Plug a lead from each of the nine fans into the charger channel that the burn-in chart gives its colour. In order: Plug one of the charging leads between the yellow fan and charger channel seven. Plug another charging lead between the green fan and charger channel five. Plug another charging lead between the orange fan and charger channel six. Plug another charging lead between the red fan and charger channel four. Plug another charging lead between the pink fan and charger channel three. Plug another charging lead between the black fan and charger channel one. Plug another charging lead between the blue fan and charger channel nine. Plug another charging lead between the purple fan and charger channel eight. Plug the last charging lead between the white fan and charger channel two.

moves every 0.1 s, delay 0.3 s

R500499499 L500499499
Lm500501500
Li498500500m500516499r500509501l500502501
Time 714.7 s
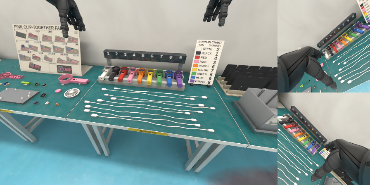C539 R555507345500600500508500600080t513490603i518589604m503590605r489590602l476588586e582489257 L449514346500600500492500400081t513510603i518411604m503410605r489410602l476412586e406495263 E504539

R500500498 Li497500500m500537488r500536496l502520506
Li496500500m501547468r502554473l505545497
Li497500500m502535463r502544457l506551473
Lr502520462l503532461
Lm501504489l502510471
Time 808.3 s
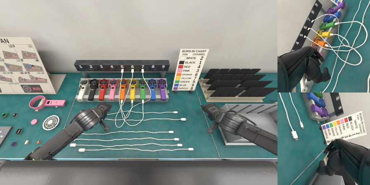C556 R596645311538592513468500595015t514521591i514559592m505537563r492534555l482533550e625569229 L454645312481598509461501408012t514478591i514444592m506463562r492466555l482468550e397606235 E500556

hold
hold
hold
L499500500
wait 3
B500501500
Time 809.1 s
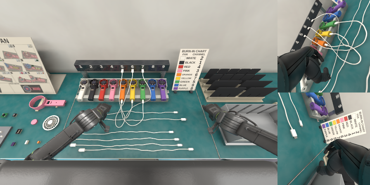C556 R598645311539591513469500595015t514521591i514559592m505537563r492534555l482533550e625569228 L453645311481598508462500407012t514478591i514444592m506463562r492466555l482468550e397606235 E500556

B500509500
B500523500
B500538500
L493501499 B500549500
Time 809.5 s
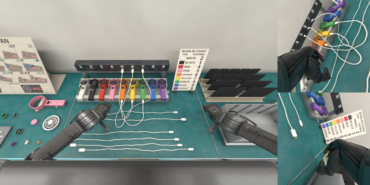C556 R597645311539591513469500595015t514521591i514559592m505537563r492534555l482533550e625569228 L453645311481598508462500407012t514478591i514444592m506463562r492466555l482468550e397606235 E500556

B500554500
L498500499500500500500 B500552500
B500543500
B500530500
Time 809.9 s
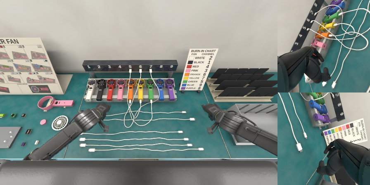C556 R597645311539591513469500595015t514521591i514559592m505537563r492534555l482533550e627570228 L452645311481598508462500407012t514478591i514444592m506463562r492466555l482468550e399605235 E500556

B500515500
hold
hold
hold
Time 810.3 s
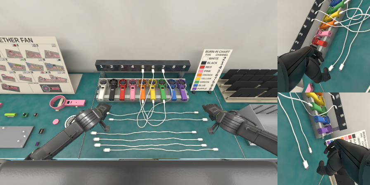C556 R599644311539591512469500595015t514521591i514559592m505537563r492534555l482533550e628569228 L454646311481598508462500407012t514478591i514444592m506463562r492466555l482468550e400606235 E500556

hold
hold
R501502499500502498500 L498504499500498500500
R507508499501504496500 L500509499500495500500
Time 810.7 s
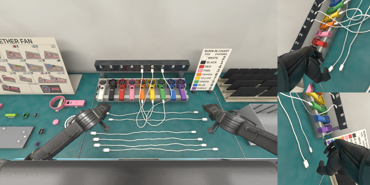C556 R597645311539591513469500595015t514521591i514559592m505537563r492534555l482533550e624569228 L453645311480598508462500407012t514478591i514444592m506463562r492466555l482468550e396606235 E500556

R514516499502507492500 L501518499500491500500
R518522499502510489500 L501525499500487500500
R517527499502513486500 L500530499500484500500
R514529499502514485500 L499530499500482500500
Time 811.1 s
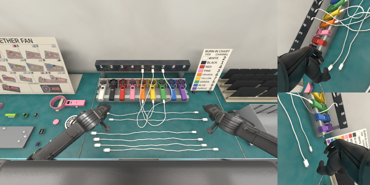C556 R599646311541590512471500596015t514521591i514559592m505537563r492534555l482533550e624571228 L453647311480598507464500407012t514478591i514444592m506463562r492466555l482468550e399606235 E500556

R508529499503514485500 L499529499501483500500
R504527499503513486500 L500526498501484500500
R501521499502510488500 L500519498501487500500
R499515499501507491500 L500513499500491500500
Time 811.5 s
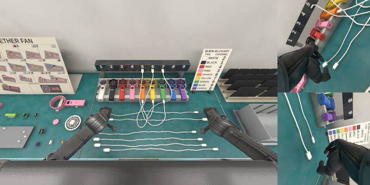C556 R606656311557582506487501599015t514521591i514559592m505537563r492534555l482533550e617586225 L453658312480598503485500401012t514478591i514444592m506463562r492466555l482468550e406612231 E500556

R499508499501504495500 L500507499500495500500
hold
hold
hold
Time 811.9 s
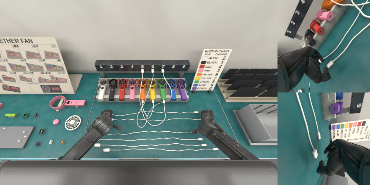C556 R607663311568574500499500600015t514521591i514559592m505537563r492534555l482533550e607599224 L453665311479598500499500400012t514478591i514444592m506463562r492466555l482468550e414616229 E500556

hold
hold
R499499499
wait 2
R497503502 L502504502500502500500
R495508504 L504509503500503500500
R494513504 L504514504500503500500
R496515503 L503515503
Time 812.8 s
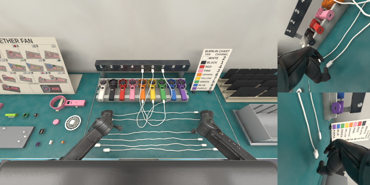C556 R607664311568573500500500600015t514521591i514559592m505537563r492534555l482533550e605600224 L453665311479598500500500400012t514478591i514444592m506463562r492466555l482468550e415616228 E500556

R497513501 L501513501500501500500
R499509500 L500509500
R499505499
hold
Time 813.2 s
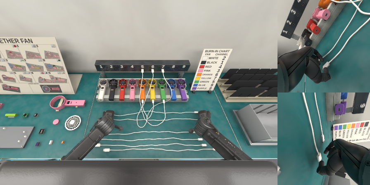C556 R605668312568573500500500600015t514521591i514559592m505537563r492534555l482533550e603603226 L454669312479598500497500400012t514478591i514444592m506463562r492466555l482468550e416617230 E500556

hold
hold
Rt501505500i500495500 Lt500495500i500504501
hold
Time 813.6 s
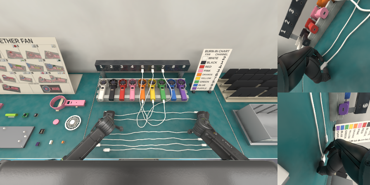C556 R605670312568573500500500600015t514521590i514559592m505537563r492534555l482533550e601605227 L455671313479598501497500400011t514478590i514444591m506463562r492466555l482468550e417617230 E500556

Ri501495500 L500501498
Ri501495500 Li500504501
Ri500495500 Li500504500
Rt500501500i500494500 Lt500499500i500505500
Rt500502500i500496500 Lt500498500i500504500
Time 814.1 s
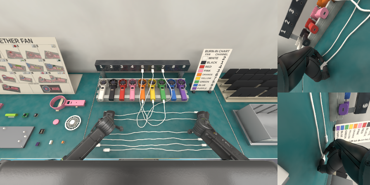C556 R605670312568573500500500600008t514525590i515555592m505537563r492534555l482533550e601604226 L455671313479598501497500400005t514473590i515447591m506463562r492466555l482468550e417617230 E500556

Rt500500499i500498498m500500499 Lt500501500i500500501
Rt500503498i501496497m500500497r500500498l500500498 Lt500499499i500502499m500500499r500500499l500499499
R500500499t500504498i501494497l501500498 Lt501496498i501504498m500500497r500500497l500500498
R499497499t501508496i501492496m500500497r500500497 L499500499t502490495i502509495
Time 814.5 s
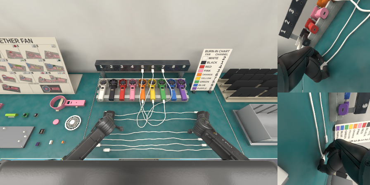C556 R605670312568573500500499600006t514526591i515552593m505537563r492534555l482533550e601604226 L455671313479598501497500400003t514472591i515450591m506463562r492466555l482468550e417617230 E500556

R498494498t501505498i501494498m500500497l501501498 L500497499t502486493i502513493m500500497l500500498
R497488496500499500500t501507498i501493497r500500498l500500498 L501493498t502486493m500500497r500500498l501500498
R496484492500498500500m500500497r500500498l500500498e512488495 L502489497500501500500t501489495i501510495r500500498
R495481480500495500500r500500498l500500498e518479486 L502487494500502500500t500494497i498506497m500500497r500500498l501499498
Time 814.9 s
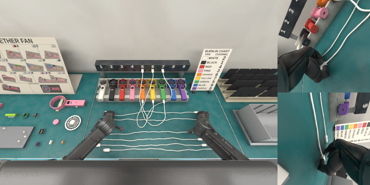C556 R605670312568573500500500600005t514526590i515551591m505537560r492534553l482533548e601604226 L455671313479598501497500400002t515472590i516451591m506463560r492466553l482467548e417617230 E500556

R494479468500491500500t501507497m500500498r500500498 L503487491500505500500t501494497r499500498l500500498
R493478456500487500500t501509496i502491495m500500498r500500498l500501498 L503487486500508500500m500500497r499500498l500500498
R490478453500484500500t501510495i502489494m500500498r500501498 L503489482500512500500r500500498l500500498
R481480463500483500500t501512494i502488493 L503490478500514500500
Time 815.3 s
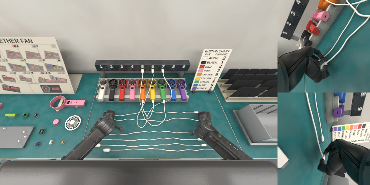C556 R604664308568573503496500600005t515526590i515550592m505537556r492534550l482533545e605601224 L455668311479598501495500400002t514472590i517451591m506463556r492466550l483467546e416617229 E500556

R472480481500482499500t502514493i503487492m500501498r500501499l500501499 L503491476500516500500m500499499r500499499l500499499e473485492
R462481505500483499500t502515492i503485491r500501499 L502491475500517500500i501507496
R454481522499483500500t502516492 L502492476500518499500t501491496i502508495
R449481533500483500500 L502492476500518499500t501489495i502510494r500499499l500499500
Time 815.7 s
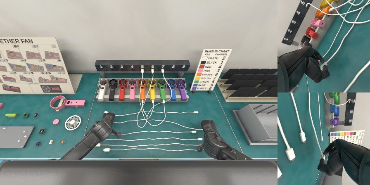C556 R599657295566573516477499597005t515526590i515550592m505537554r492535548l482534544e614586215 L457664306479598504481500402002t515472590i515451591m506463554r492466548l482467544e410614227 E500556

R448481535500482500500r499501499 L503492476500517500500t501488494i502511493
R447482536500482500500 L503491479499517500500t502486493i503513492
R447481536500482501500 L503489485499517500500t502485492i502514491r499499500
R447481537500482501500 L503486496500518500500
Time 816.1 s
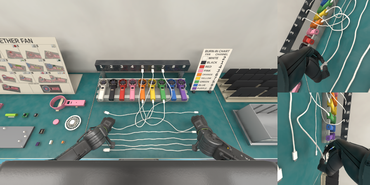C556 R585651301563573528460500591005t515526590i516550592m505538552r492535548l482535543e614587218 L458661298481598509463501407002t515472590i516451591m506462553r492465548l482466543e401607224 E500556

R447481537500482501500 L504484506500518500500
R447482537500482501500 L504483515500518499500
R447482537500482501500 L505482520499517499500
R448483538500482500500e479514547 L505483522500517499500
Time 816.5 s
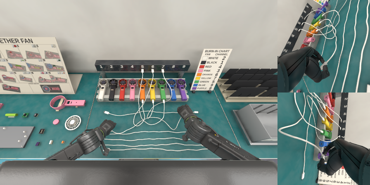C556 R564644316555573542439501579005t515526590i516550592m505538552r491536547l482535543e610596228 L459656293483598513441500419002t515472590i515451591m506462553r491464547l482465543e393601225 E500556

R448484538500482501500e478511549 L505484524500517500500
R448484538500482501500e476508550 L506486524500518500500t501486492i503513492m500500499
R447484538500482501500e474505549 L507487525500518500500t501485491i503514491
R447484538500482501500e472501550 L508488525500517500500
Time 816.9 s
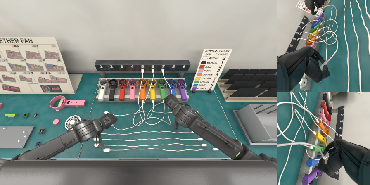C556 R545638329545573552424501565005t515526590i516550592m505538552r491536547l482535543e602604243 L461650300486598516425500433002t515472591i515451591m506462553r491464547l482465543e389597235 E500556

R448485538500482501500e471496549 L508488525500517500500
R448484538501482501500e471493549 L508488525500517499500
R448484538501482501500 L508488526500518499500
R448484538500482501500 L508488526500517500500
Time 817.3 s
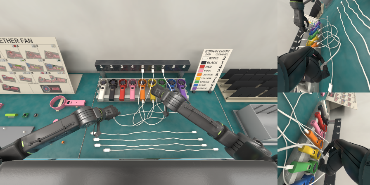C556 R526633343533573560412501547005t515526590i516550592m505538552r491536547l482535543e593606260 L464646309489598518413500451002t515472590i515451591m506462552r491464547l482465543e387594247 E500556

R449485538500483501500 L508489526500517500500
R452487538500483501500 L508491525500517500500
R457490537500484501500 L508493525500517499500
R464494537500485501500 L507496523500516499500
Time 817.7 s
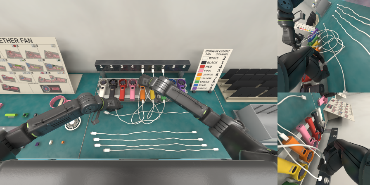C556 R508628357519573566404501527005t515526590i516550592m505538552r491536547l482535543e583603277 L467642318494598520404500471002t515472590i516451591m506462552r491464547l482465543e389591258 E500556

R470497535500487501500 L506499521500515500500
R479498528500490501500 L504501516500511500500
R486498520500494501500 L503502511501508500500
R493499511
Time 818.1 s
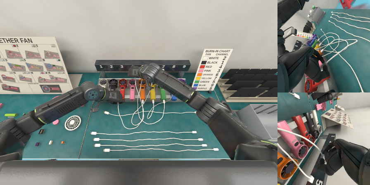C556 R494625368508573568401501510005t515526590i516550592m505538552r491536547l482535543e571595291 L469640326498598521401500489002t515472590i516451591m506462552r491464547l482465543e393590267 E500556

R497499504501498500500 L501500501t501489494i502511493r500499499l500500499
R500499500501499500500t502511494i501488493 Lt500494497i501507496
Rt502507497i500492496
Ri501493496
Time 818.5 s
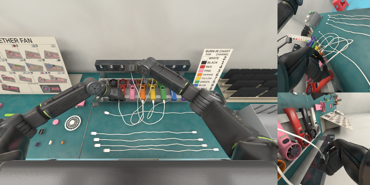C556 R487625377501573568400500501005t515526590i516550592m505538552r491536547l482535543e563589297 L471641331500598521400500500002t515472590i516451592m506462552r491464547l482465543e396590271 E500556

hold
Rt500507497
R501499498 L501499499
L502499499
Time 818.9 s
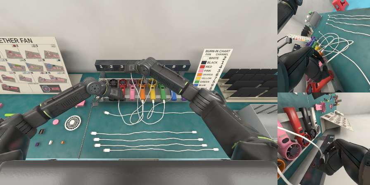C556 R487625377500573568400500500005t516526590i515550592m505538552r491536547l482535543e563589297 L470641331500598521400500500003t515472590i515451591m506462552r491463547l481465542e396590271 E500556

hold
hold
hold
R502504500 L501506499499500500500
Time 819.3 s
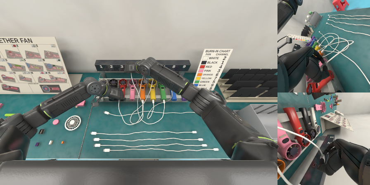C556 R487625377500573568400500500005t516526590i515550592m505538552r491536547l482535543e563589297 L471641331500598521400500500003t515472590i515451591m506462552r491463547l481465542e396590272 E500556

R503510501500499499500 L501513500498500499500
R503518503500498498500 L501522501496501499500
R504522505500497497500 L502528503495501498500
R503519506500497497500 L502532503495501498500
R503513507 L502532504495501498500t501493497
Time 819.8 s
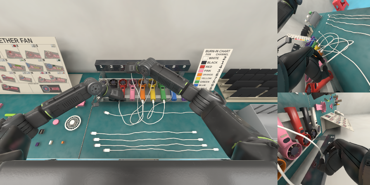C556 R487627378500573568400501500005t516526590i515550592m505538552r491536547l482535543e563589297 L471643331501598520400501500003t515472590i515451591m506462552r491463547l481465542e397591272 E500556

R502506506 L501526505496501499500t501491496i502509495
R501502504 L501518506498501499500t501489495i502510494
R500500502 L501509506t501488494i502512492
L501504505500500500500t501489495i502511493
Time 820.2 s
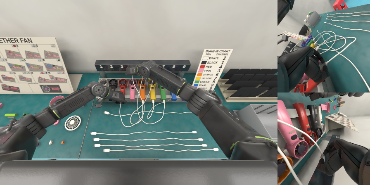C556 R488634380501573568400504497005t516526590i515550592m505538552r491536547l482535543e560589298 L471654333504599514400503501003t515472590i515451591m506462552r491463547l481465542e402595273 E500556

Lt501494497i501507496
L500499501
L500499500
hold
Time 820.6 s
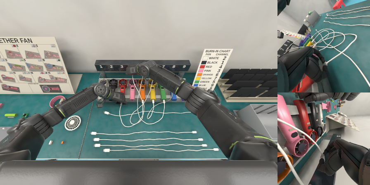C556 R488634382501573568400504496005t516526590i515550592m505538552r491536547l482535543e558588298 L472659335505599511400505502002t514472590i518452591m506462552r491463547l481465542e405597274 E500556

hold
R501499498500499500500 L501499500501498500500
R501499499 L501499501502497500500
R501499503 L501499503502497500500
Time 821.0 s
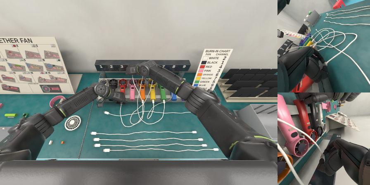C556 R488634382501573568400504496005t516526590i515550592m505538552r491536547l482535543e558588298 L471659335505599511400504502003t514472590i516452591m506462552r491463547l481465542e406597275 E500556

R500499506 L500499506
R500499505501500501500 L500499505
Lt501492497i501507496
R501499501t499509496i501491496 L501499502t501491496i502508495
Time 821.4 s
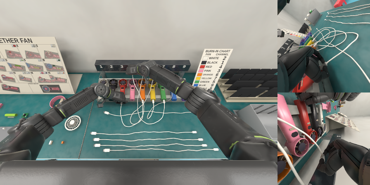C556 R488634382500573568400504496005t516526590i515550592m505538552r491536547l482535543e558588298 L471659336504599513400504500003t515472590i516452591m506462552r491463547l481465542e405597274 E500556

R501499501500500500500t499511495i502490495 Lt501489495i502510494
Rt499512494i502488494 Lt501488495i502511493
Rt500514494i503487493 Lt500486493i499512491
Rt500515493i503486492 Lt502485492i500514490
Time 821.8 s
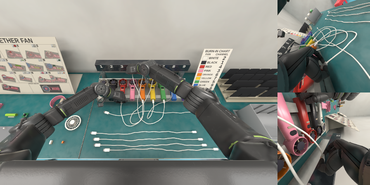C556 R488634384499573569400503495005t516526590i515550592m505538552r491536547l482535543e557588299 L471659338504599513400504499003t515472590i516452591m506462552r491463547l481465542e406597276 E500556

Rt500516492i503485491 Lt501485492i503514491
R501500501500499500500 L501500502500501500500
R500501503500496499500 L500500504500503500500
R500501504500495499500 L501499505500505499500
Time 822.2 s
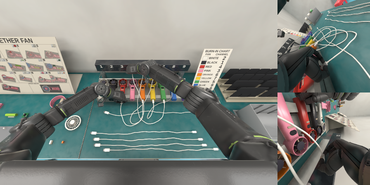C556 R488634384499573569400504495005t516526590i515550592m505538552r491536547l482535543e557588300 L472659338504599513400504499003t516472590i515452591m506462552r491463547l481465542e406597276 E500556

R500500504500496499500
hold
L500500503
hold
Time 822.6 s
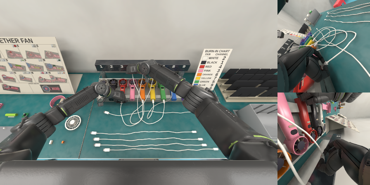C556 R488634385498573569400504492005t516526590i516550592m505538552r491536547l482535543e556587300 L471659339505599513400505502002t516472590i516452591m506462552r491463547l481465542e407597277 E500556

hold
hold
R500500504500500501500t500518490i503483489 L500501505500500501500t500483490i503516488
R500501505500501501500t500520488i503481487 L499501507500500502500t501480488i504518486
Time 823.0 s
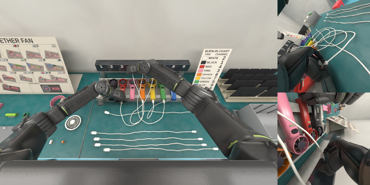C556 R488634385497573569401505491005t516526590i516550592m505538552r491536547l482535543e555587301 L472659339506599513400505504002t517472590i516452591m506462552r491463547l481465542e407597278 E500556

R500501505t500521488 L499501507t501479488i504519486
R500501505 Lt500479487
L500500505500500500500
hold
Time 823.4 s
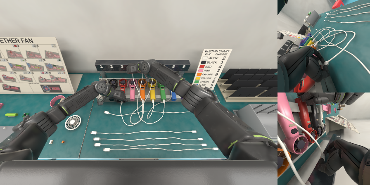C556 R488634386497573569401504491005t517526590i515550592m505538552r491536547l482535543e555587301 L471659340505599513400504504003t517472590i516452591m506462552r491463547l481465542e408597278 E500556

hold
R500502507500501499500 L500500507500502500500
R500502508500501498500 L500500509500504500500
R500502508 L500500509500504500500
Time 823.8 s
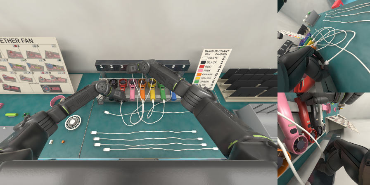C556 R488634386497573569400504491005t517526590i515550592m505538552r491536547l482535543e554587302 L471659340504599513400504505002t518472591i515451591m506462552r491463547l481465542e408597279 E500556

hold
hold
hold
hold
